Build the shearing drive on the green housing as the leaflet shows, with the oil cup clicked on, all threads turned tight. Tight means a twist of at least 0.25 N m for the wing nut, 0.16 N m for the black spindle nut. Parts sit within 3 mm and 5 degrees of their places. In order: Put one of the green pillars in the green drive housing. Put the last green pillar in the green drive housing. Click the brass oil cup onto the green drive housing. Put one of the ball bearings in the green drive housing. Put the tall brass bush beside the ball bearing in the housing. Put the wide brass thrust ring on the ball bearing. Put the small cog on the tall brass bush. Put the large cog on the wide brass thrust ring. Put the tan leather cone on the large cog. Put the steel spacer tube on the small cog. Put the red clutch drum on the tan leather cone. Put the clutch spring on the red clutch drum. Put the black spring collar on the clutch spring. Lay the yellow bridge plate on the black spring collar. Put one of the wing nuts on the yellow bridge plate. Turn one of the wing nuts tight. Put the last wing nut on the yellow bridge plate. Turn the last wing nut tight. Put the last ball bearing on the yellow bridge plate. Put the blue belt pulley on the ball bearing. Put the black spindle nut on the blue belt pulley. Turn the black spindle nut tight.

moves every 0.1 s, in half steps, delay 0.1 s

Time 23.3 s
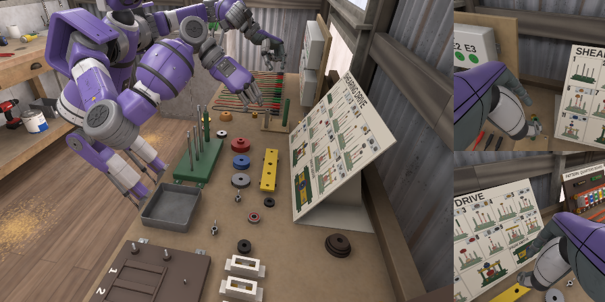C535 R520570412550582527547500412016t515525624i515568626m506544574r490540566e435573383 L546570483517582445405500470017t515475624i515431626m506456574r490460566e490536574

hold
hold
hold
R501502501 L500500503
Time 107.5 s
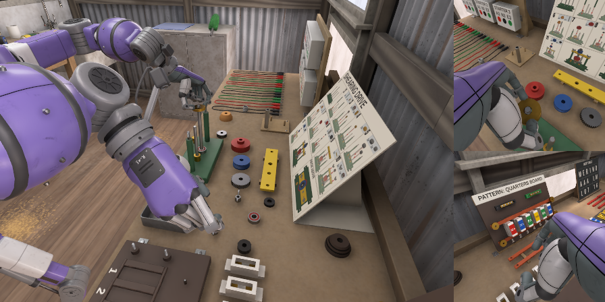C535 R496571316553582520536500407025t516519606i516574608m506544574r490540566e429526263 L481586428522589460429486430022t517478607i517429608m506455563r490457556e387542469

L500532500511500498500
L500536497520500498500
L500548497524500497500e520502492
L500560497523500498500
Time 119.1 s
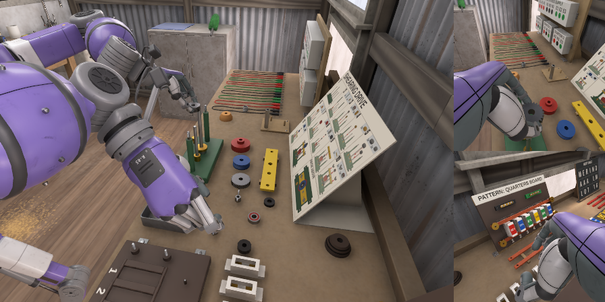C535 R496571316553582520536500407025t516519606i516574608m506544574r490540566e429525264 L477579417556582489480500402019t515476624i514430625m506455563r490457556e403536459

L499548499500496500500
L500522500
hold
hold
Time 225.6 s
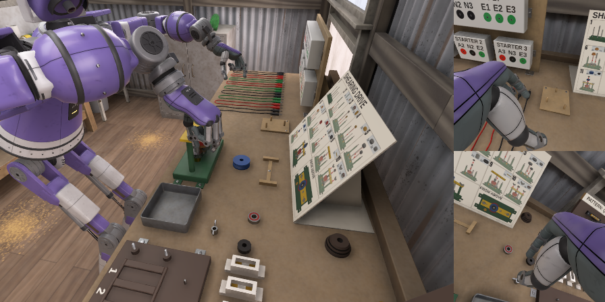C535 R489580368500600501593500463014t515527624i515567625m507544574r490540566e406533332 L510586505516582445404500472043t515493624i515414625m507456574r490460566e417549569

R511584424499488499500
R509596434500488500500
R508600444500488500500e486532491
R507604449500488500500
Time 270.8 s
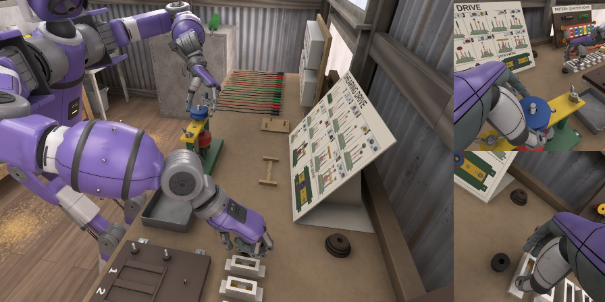C535 R509616331501600500598499481041t515519624i524575626m506575625r490540566e414546334 L481587429474582449411501546041t515492624i515415625m507456572r490460564e455538538

hold
L501500501m500500501
L507496510
L512490522
L516476532e481484521
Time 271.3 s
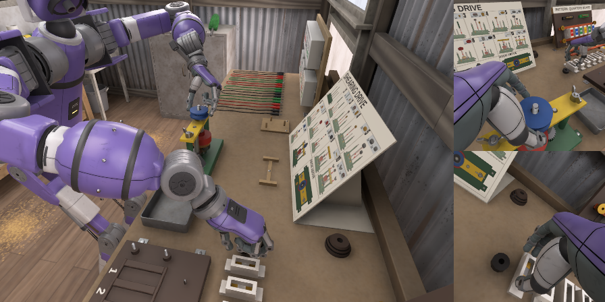C535 R509616331501600500598499481041t515519624i524575626m506575625r490540566e414546334 L482586430474582449411500546041t515492624i515415625m507456574r490460566e455538539

L518466540
L524462555500494500500
L527468567500486500500
L530480582500476500500
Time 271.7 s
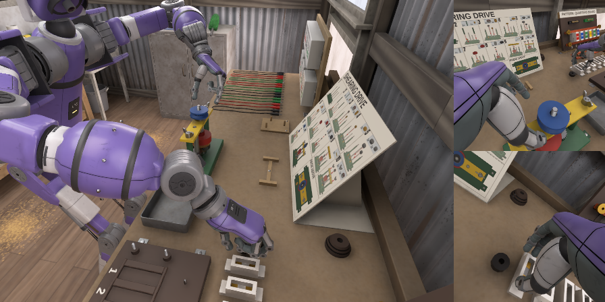C535 R509616331501600500598500481041t515519624i524575626m506575625r490540566e414546334 L486580440475582448410501544041t515492624i515415625m507456574r490460566e450536545

L531492592501470501500
L533498597501466501500e445512549
L532500596500466500500e445512543
L529500593500468500500
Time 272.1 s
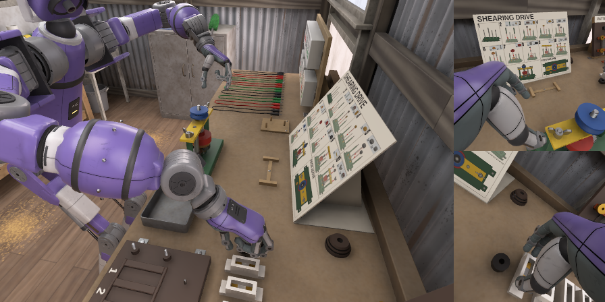C535 R509616331501600500598499481041t515519624i524575626m506575625r490540566e414546334 L493578459487582444403500523041t515492624i515415625m507456574r490460566e439538556

L528500586501470499500
L522500564501478499500
L516502543501484501500
L508500520
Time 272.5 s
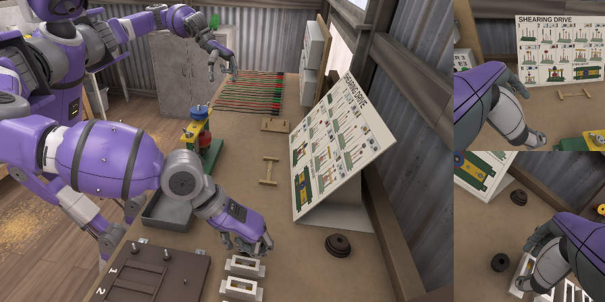C535 R509616331501600500598499481041t515519624i524575626m506575625r490540566e414546334 L499578475498582442400501505041t515492624i515415625m507456574r490460566e429542563

hold
L500500500
hold
R501500501
R504500513e508488506
R506502527e510490507
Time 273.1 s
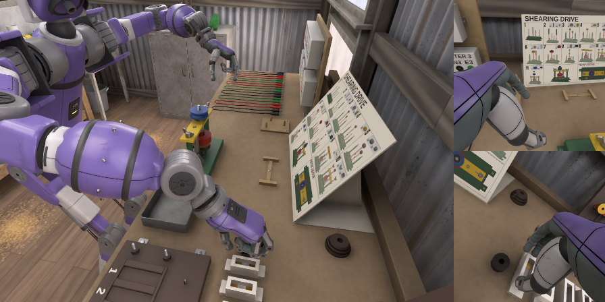C535 R509616331501600500598499481041t515519624i524575626m506575625r490540566e414546334 L500578476498582443400500502041t515492624i515415625m507456574r490460566e428542563

R509514538e515494510
R506530538e515504510
R505536523e514512509
R502538511t500503500i500496499m500498500
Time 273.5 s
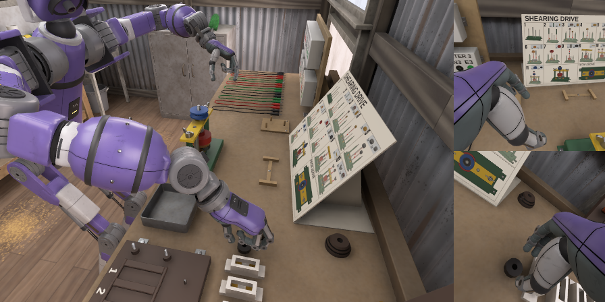C535 R511619338501600500598499481041t515519624i524575626m506575625r490540566e417545336 L500578476498582443400500502041t515492624i515415625m507456574r490460566e428542563

R500532500t500508500i500493499m500492500
R500522500t500511500i500494500m500489500
R500512500t500504500i500496500m500495500
Ri500496500m500495500
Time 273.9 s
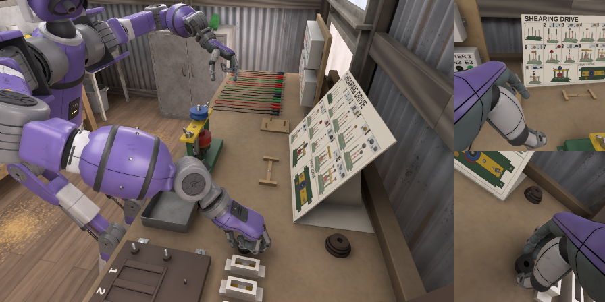C535 R511625339501600500598500481028t515525624i524569625m506568625r490540566e418548337 L500578476498582443400500502041t515492624i515415625m507456574r490460566e428542563

Rt500501500i500499500m500499500
Rt501506499i500498500m500497499
Rt501512497i499497499m500497498r500500497
Rt501513497i499496499m500495498
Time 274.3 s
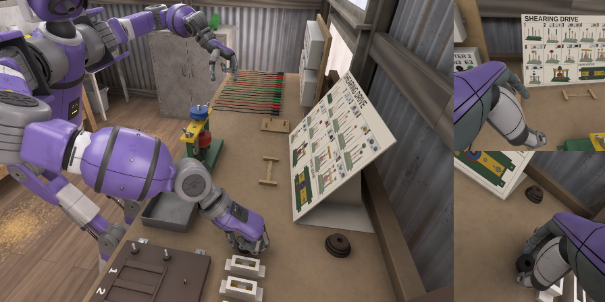C535 R511626339501600500598499481027t515525625i524567626m506566625r490540566e418548337 L499578476498582443400500503041t515492624i515415625m507456574r490460566e428542563

Rr500500497
Ri499494498m500494498r500500497
hold
Rr500500497
Rt500507498i500496499m500496499r500501497
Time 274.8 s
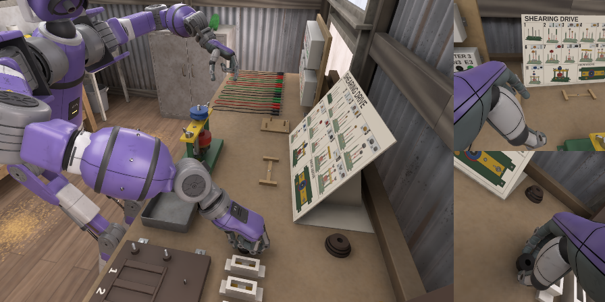C535 R511626339501600500598499481025t515527624i523567625m506566625r490540561e418548337 L499578476498582443400500502041t515492624i515415625m507456574r490460566e428542563

R500492500
R500480500r500501498
R496458507i499497500r500501498
R490438515499498501500
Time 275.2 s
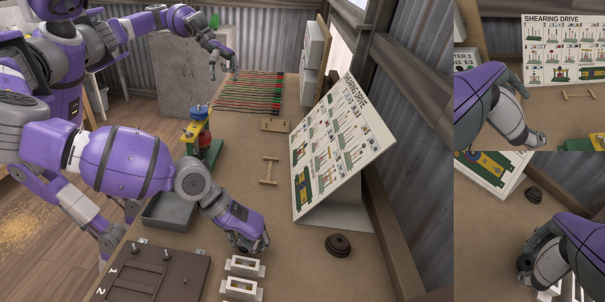C535 R511624339501600500598499481025t515526624i524567625m506566625r490541558e418547337 L500578476498582443400500503041t515492624i515415625m507456574r490460566e428542563

R481422529499496501500
R472410540500494500500
R466408546500494500500t500509499i500495499m500495499r500501500
R466404548501494501500t500510498m500495498e465454489
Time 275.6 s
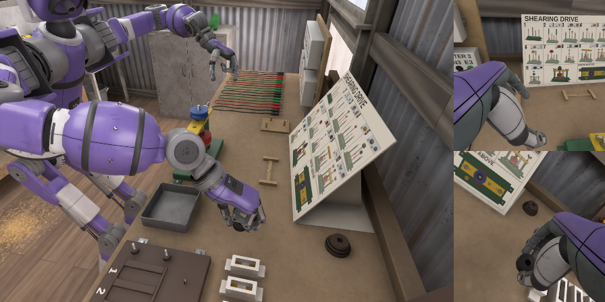C535 R507609344501600500599499484025t515527624i524568626m506566625r490542556e412540334 L500578476498582443400500503041t515492624i515415625m507456574r490460566e428542563

R466408551501494501500t501511498i499494499m500494498r500501499e469456493
R466412554501494501500e475462496
R464418564500494503500e482464501
R464426570500494503500
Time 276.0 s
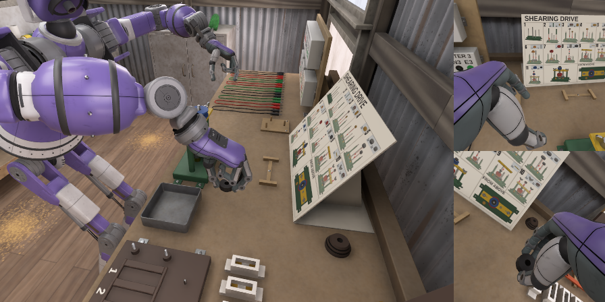C535 R500590355501600500599499488025t515527624i524567626m506566625r490543556e405531332 L500578476498582443400500503041t515492624i515415625m507456574r490460566e428542563

R462436579500492500500e491480503
R460448589500492500500e498486504
R460462595501494501500e508478512
R463474598501494501500
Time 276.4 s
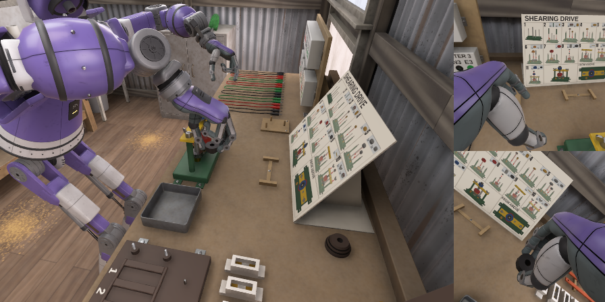C535 R492576371501600499600499493025t515527624i524567626m506566625r490543555e403526332 L499578476498582443400500503041t515492624i515415625m507456574r490460566e428542563

R465486601501494501500
R464494605500494503500
R464498605501494501500
R465500604500494500500
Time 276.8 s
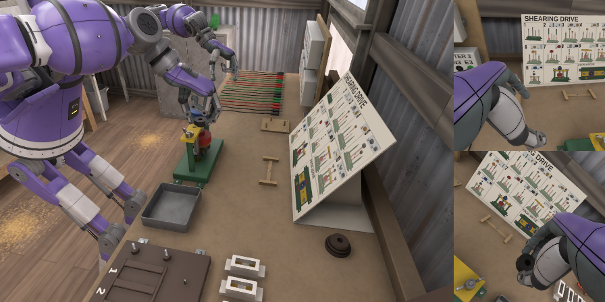C535 R484572392500600500600500497025t515527624i524567626m506566625r490543555e408520337 L500578476498582443400500503041t515492624i515415625m507456574r490460566e428542563

R471502604500494500500e551486543
R478500605500494500500
R497502602501494501500
R517502594501494501500
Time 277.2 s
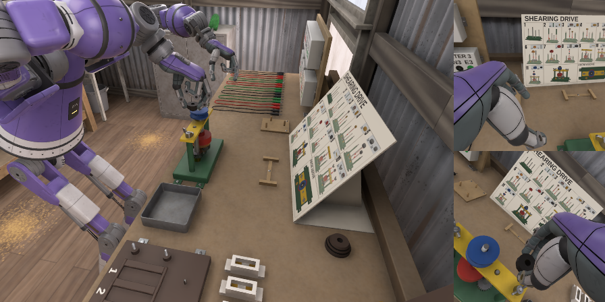C535 R478573414500600499600500501025t515527624i524567626m506566625r490543555e418517347 L499578476498582443400500502041t515492624i515415625m507456574r490460566e428542563

R520512566
R513520534500498500500t500510497i500495498m500495498
R505516511t500508498i500497499m500496499
R501506501
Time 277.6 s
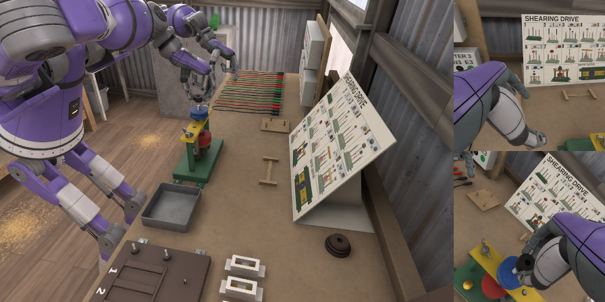C535 R481575428499600499600501503025t515527624i524567626m506566625r490543555e428516358 L500578476498582443400500502041t515492624i515415625m507456574r490460566e428542563

Rr500500501
hold
hold
R497502497
R496506496
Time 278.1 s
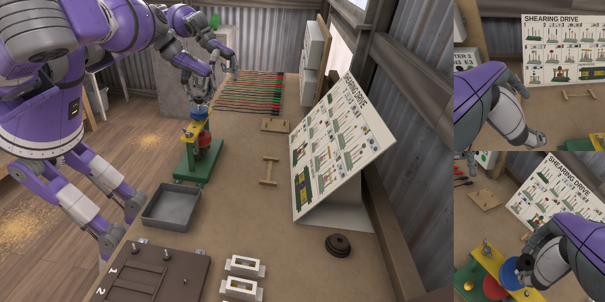C535 R481576429500600499600500504025t515527624i524567625m506566625r490543556e428516358 L500578476498582443400500503041t515492624i515415625m507456574r490460566e428542563

R496508496
R497510500
R499512501
R500514500
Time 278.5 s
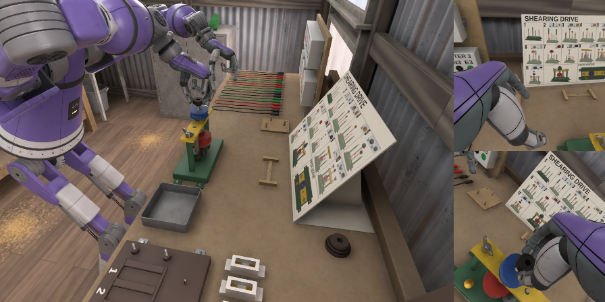C535 R481577428500600500600500504025t515527624i524567625m506566626r490543556e428517357 L500578476498582443400500502041t515492624i515415625m507456574r490460566e428542563

R500512500
R500510500500506500500
R500508500500546500500e517482539
R500504500500590500500e533470579
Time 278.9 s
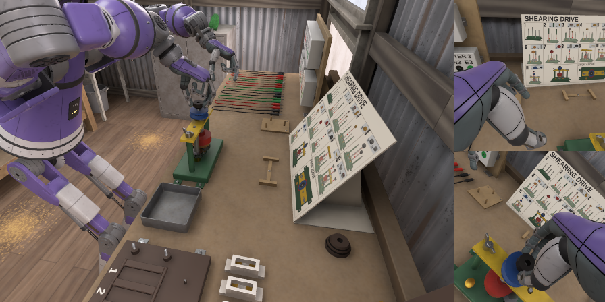C535 R481579428500600500600500502025t515527624i524567625m506566626r490543556e429518357 L500578476498582443400500502041t515492624i515415625m507456574r490460566e428542563

R499502501499612501500
R500502503499618501500t501510498i499495499m500495498
R501502501499616501500t502511498m500494498e536496600
R500502503499610501500r500500499
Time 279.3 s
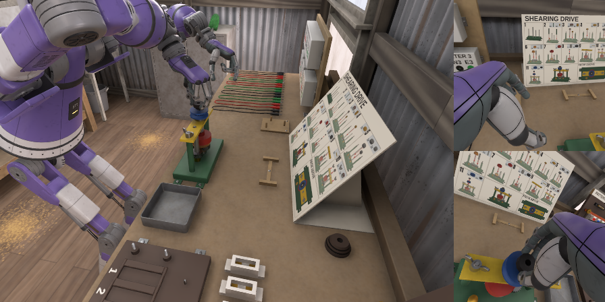C535 R481580428499600500577501436025t514527624i524567625m506566625r490543556e436513375 L500578476498582443400500502041t515492624i515415625m507456574r490460566e428542563

R499502501497572500500
hold
R500502500500504500500
hold
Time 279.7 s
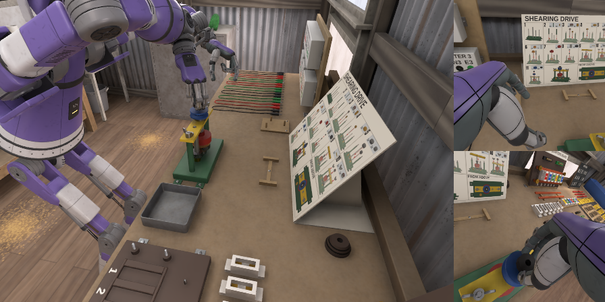C535 R480580428500600499535500406025t514527624i524567625m506566625r490543555e440514387 L500578476498582443400500503041t515492624i515415625m507456574r490460566e428542563

R501502501501506501500t502508498i499496499m500496499
R501502501500540500500t500503500i500499500m500498500
R500502500500562500500t500499500i500501500m500501500e504496543
R501502499500510500500t500499500i500502500m500501500
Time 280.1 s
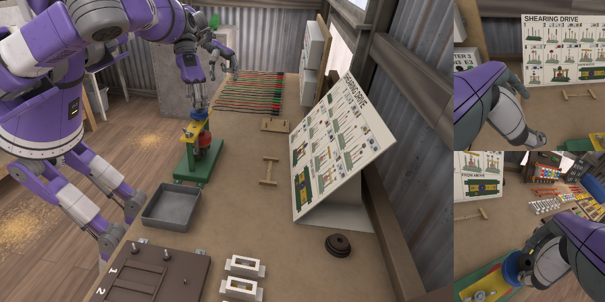C535 R481580428500600500524500403025t514526624i524567625m506566626r490543555e441515389 L499578476498582443400500502041t515492624i515415625m507456574r490460566e428542563

R501502499500436500500t501498500i500502500m500502500
R500500497501394499500t501498500i500503500m500502500
R500498497501386499500t500496500i500504500m500505500r500499502
R500498500500388500500t500496500r500499505
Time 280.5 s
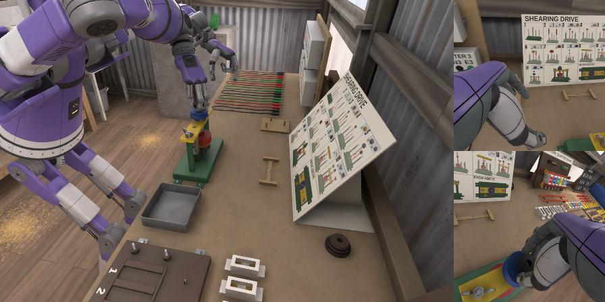C535 R481580428500600500549500413031t515524625i524569626m506569626r490543555e439512384 L499578476498582443400500503041t515492624i515415625m507456574r490460566e428542563

R501500501500386500500t500498500m500503500r500499505
R500500500501386501500r500499505e461522400
R500498497503388500500r500499505
R500498497503390500500r500499505
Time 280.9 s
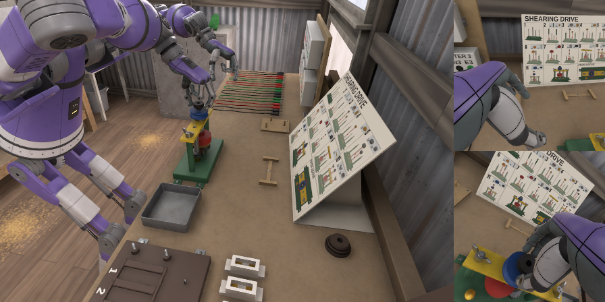C535 R481580428499600499597500477037t515521625i524573626m506573626r490542561e432514365 L500578476498582443400500503041t515492624i515415625m507456574r490460566e428542563

R501500499503390500500t500504500i499497500m500497500r500499504e464548424
R503500500501398499500t500503499i499498499m500498499
R503500500501404499500t501508499i499496500m500496499r500500499
R503500500503442500500t500504500i500496500m500496500r500499500
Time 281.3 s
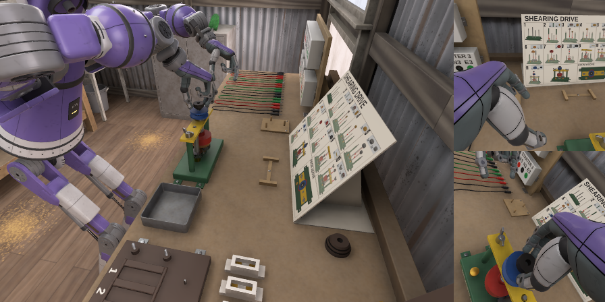C535 R481580428500600499586501551033t515523625i524571625m506571626r490540566e425522349 L499578476498582443400500502041t515492624i515415625m507456574r490460566e428542563

R501500499503512500500t500503500i500499500m500498500r500500499
R500500500500566500500t500508498i500497499m500497499r500500498
R499500501499594501500t501513497i499495499m500495498r500500497
R501500501499604501500i499494499r500500497
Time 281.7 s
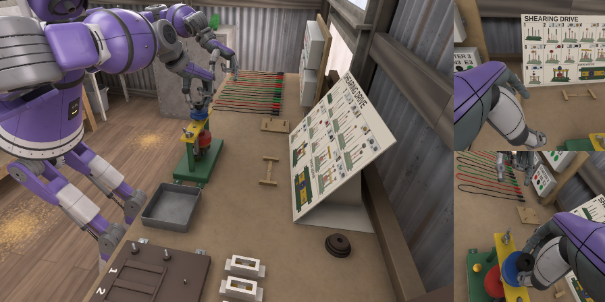C535 R481580428500600500584500554027t514526624i524569625m506568625r490540565e424523349 L500578476498582443400500503041t515492624i515415625m507456574r490460566e428542563

R501500501500612500500t503513497i499493498m500494498r500500497
R501500501499616499500i499493498r500500497
R501500501499616499500t504512497r500500497e543468602
R501500501497616500500i500495499m500496499r500501497
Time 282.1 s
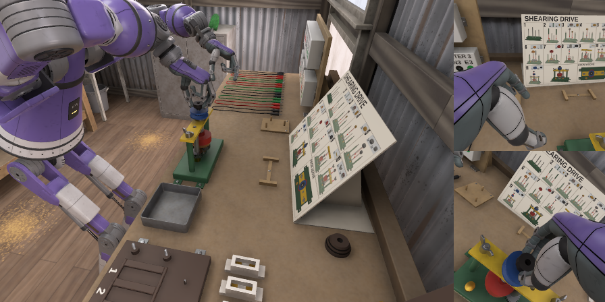C535 R481580428500600501598501480025t514527624i523567625m506566624r490540561e431515362 L499578476498582443400500502041t515492624i515415625m507456574r490460566e428542563

R503500500499614501500t504511497r500501497
R503500500499616501500t504510498i500496499m500497499e533502597
R503500500497614500500t501504500i499499500m500499500r500499500
R501500501497610500500t500501500i499501500m500501500r500499502e523514577
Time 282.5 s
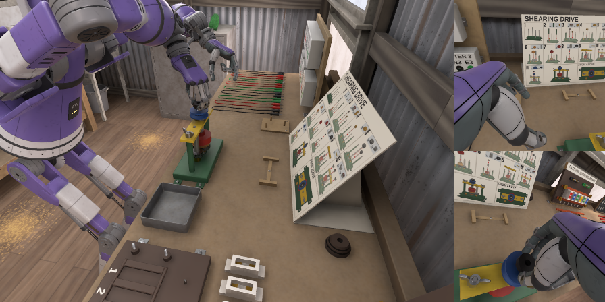C535 R480580428500600501553501415025t514526624i524566625m507566624r490541557e439513382 L499578476499582443400500502041t515492624i515415625m507456574r490460566e428542563

R501500501499542501500t501500500i500502500m500502500e505498534
R503500500499454501500t501499500i500502500m500502500
R500500497500402500500t501498500i500503500m500502500
R499500499500390500500t501498500m500502500
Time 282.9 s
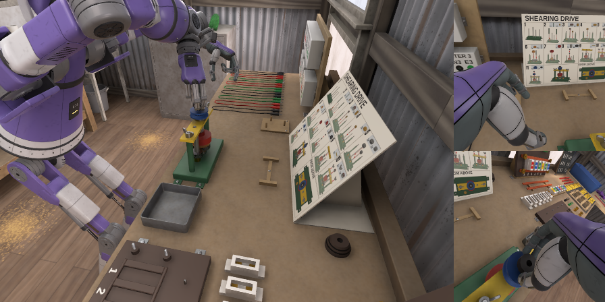C535 R481580428500600500528500404029t513524625i523568625m507568625r490540559e440513389 L500578476498582443400500503041t515492624i515415625m507456574r490460566e428542563

R499500499500386500500t500498500i500501500e466492408
R500500500500386500500
R500500500503386500500t500499500i500501500m500501500r500500503
R499500499503386500500t501499500m500502500r500500505e458534397
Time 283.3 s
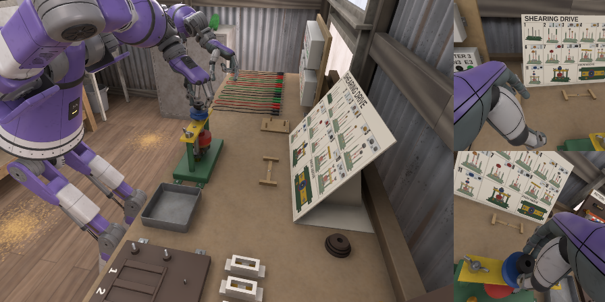C535 R481580428500600499588500453033t514522625i523570625m507570625r490540559e434512371 L500578476498582443400500503041t515492624i515415625m507456574r490460566e428542563

R500500497503390500500r500500505
R500500500500396500500t501502500m500500501r500500504
R503500500500402500500t501505500i501496501m500496501e474538445
R503500500503406500500i501496500
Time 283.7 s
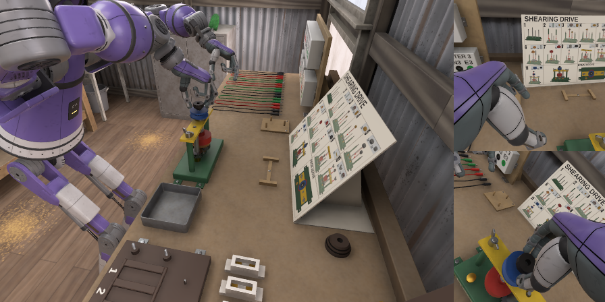C535 R481580428500600499596500529035t514522625i523571625m507572625r490540565e426519353 L499578476498582443400500503041t515492624i515415625m507456574r490460566e428542563

R504498499503422500500i500496500m500496500
R503500497503484500500t500504499i500500499m500498499e500520492
R500502500501550501500t500509498i499498499m500497498r500500498
R499502501500586503500t501512497i499496499m499496498r500500497
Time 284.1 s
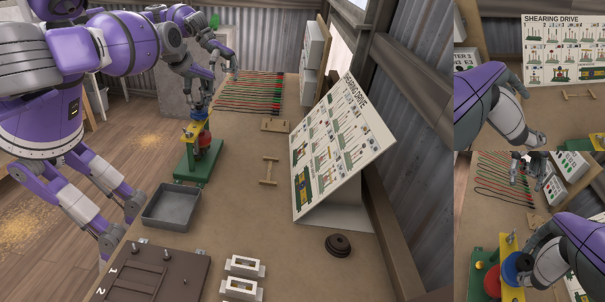C535 R481580428500600500572500569028t515525625i524568625m507567626r490540566e424526347 L500578476498582443400500502041t515492624i515415625m507456574r490460566e428542563

R500500503500600500500t502512497i499495499m499495498
R501500501500604500500t503512497i499494499r500500497
R501500501500612500500t503513497i499494499m500494498r500500497e540454586
R501500501499616501500
